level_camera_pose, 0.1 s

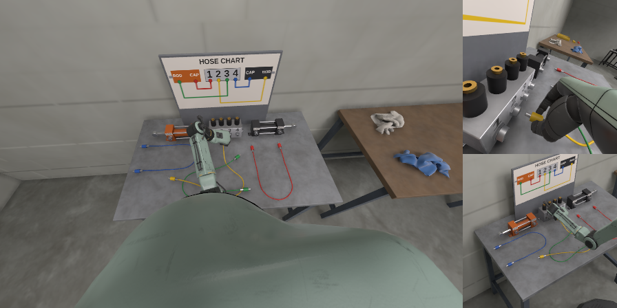R -54 773 591, -2 95 31, 100 0 8, 4, tips 19 40 148, 21 73 150, 8 54 76, -14 52 68. Base. Head -20 57. Camera 831, 0 84 54, 100 0 0
R487693398498595531600500508004t500500500i500500500m500500500r500500500 B500500500 E500500

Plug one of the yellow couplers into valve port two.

R486694399498595531600500508000t503523492i503478492r500499500
